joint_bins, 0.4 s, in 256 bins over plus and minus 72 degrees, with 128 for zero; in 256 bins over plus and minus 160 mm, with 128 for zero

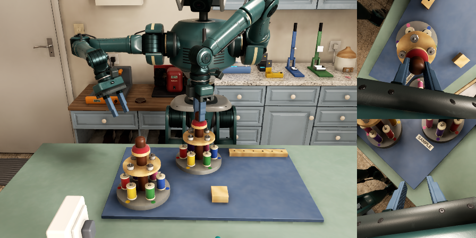R joints 107 91 -106 123 -78 66 -25, 384 -316 189, 27 39 -88, 82 -57 0, 43. L joints 130 -5 -134 86 -37 58 171, 446 -26 201, 0 0 -100, 92 40 0, 30. Torso joints 472. Base. Camera 1435 -65 643, -91 -3 -42, -3 100 -1

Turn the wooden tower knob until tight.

128 128 128 128 128 128 128 100 118 136 142 128 109 137 57 1 128 128 128 128
